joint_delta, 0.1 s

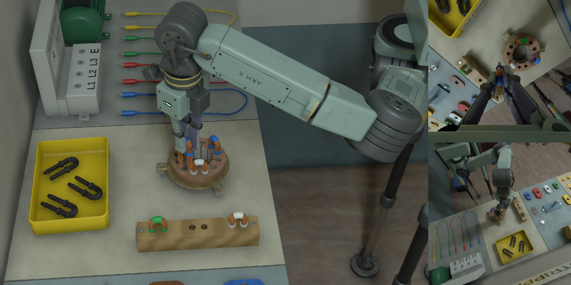R joints -78 111 71 87 70 109 18, 661 263 171, 0 1 -100, -54 -84 -1, 11. Torso joints 552. Base. Camera 559 1057 977, 4 -70 -71, -100 -7 1

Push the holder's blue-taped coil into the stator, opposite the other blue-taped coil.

R531488490519501501589490 B500500500
